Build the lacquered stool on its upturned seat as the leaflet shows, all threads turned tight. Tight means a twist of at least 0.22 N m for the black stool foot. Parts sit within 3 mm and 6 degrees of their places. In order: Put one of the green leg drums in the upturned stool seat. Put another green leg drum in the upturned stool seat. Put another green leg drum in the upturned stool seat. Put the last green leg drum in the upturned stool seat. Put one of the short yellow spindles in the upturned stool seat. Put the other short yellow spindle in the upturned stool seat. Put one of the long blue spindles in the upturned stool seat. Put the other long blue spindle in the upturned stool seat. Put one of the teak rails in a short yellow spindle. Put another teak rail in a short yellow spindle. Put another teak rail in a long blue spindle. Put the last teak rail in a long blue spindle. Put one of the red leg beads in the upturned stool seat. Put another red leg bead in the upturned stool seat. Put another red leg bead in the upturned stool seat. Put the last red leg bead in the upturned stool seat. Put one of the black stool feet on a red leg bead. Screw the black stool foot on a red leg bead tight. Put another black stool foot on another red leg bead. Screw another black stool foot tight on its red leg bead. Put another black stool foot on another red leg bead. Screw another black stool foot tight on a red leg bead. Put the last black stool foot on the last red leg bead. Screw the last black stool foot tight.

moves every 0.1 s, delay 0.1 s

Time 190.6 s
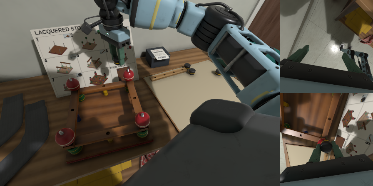C547 R475570358500600501426500568035e548534339 L365581179500600500579500562110e402558120 E461547

R455499487500481500500
R455499486500481501500
R455500486500482501500
R456501487500483500500
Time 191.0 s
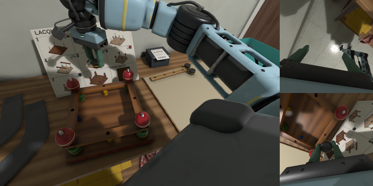C547 R455570352500600500411499545035e529532335 L365581179500600500579500562110e402558120 E461547

R459502488500486500500
R463503489501490500500
R473505492501494501500
R483507494500497501500
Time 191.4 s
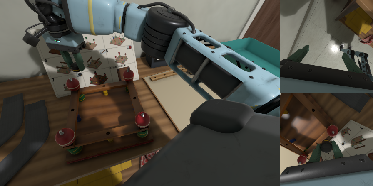C547 R441571348500600500405500530035e515531328 L365581179500600500579500562110e402558120 E461547

R493505498
R498502500500499500500
hold
hold
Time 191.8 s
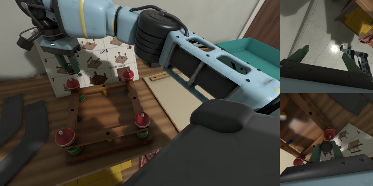C547 R437573347499600500404499528035e511532325 L365581179500600500579500562110e402558120 E461547

hold
R493501497
R487504495
R488507495
R493510497
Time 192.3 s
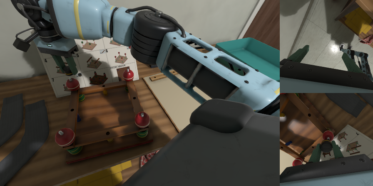C547 R434574346500600500404500528035e506533322 L365581179500600500579500562110e402558120 E461547

R497510499
R499509500
R500508500
R500508500
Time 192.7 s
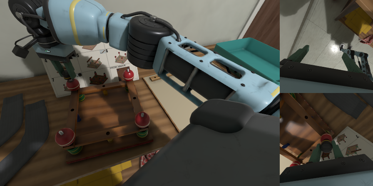C547 R433578345500600500404499528035e506534322 L365581179500600500579500562110e402558120 E461547

R500505501
hold
hold
R500502500500508500500
